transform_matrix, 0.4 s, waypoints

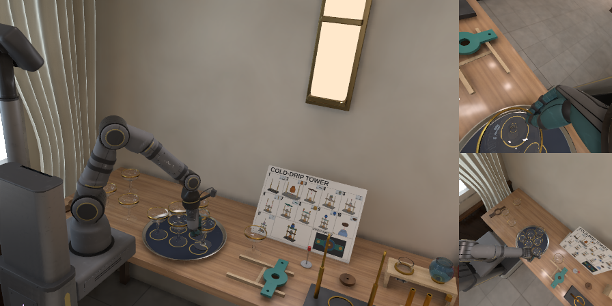R 317 -280 128, 57 -2 -82, -80 -22 -55, 0, tips 13 35 105, 18 46 105, 4 45 106. Base. Camera -781 -858 977, 84 37 -39, 43 -90 8
matrix: 0.166 -0.803 0.573 0.317 -0.975 -0.219 -0.024 -0.280 0.144 -0.555 -0.819 0.128; gripper: 0.000; thumb: 0.013 0.035 0.105; index: 0.018 0.046 0.105; middle: 0.004 0.045 0.106
base: 0.000 0.000 0.000

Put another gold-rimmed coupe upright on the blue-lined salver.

matrix: 0.161 -0.804 0.573 0.319 -0.977 -0.214 -0.026 -0.275 0.143 -0.555 -0.819 0.125; thumb: 0.014 0.047 0.101; index: 0.017 0.039 0.102; middle: 0.004 0.040 0.104
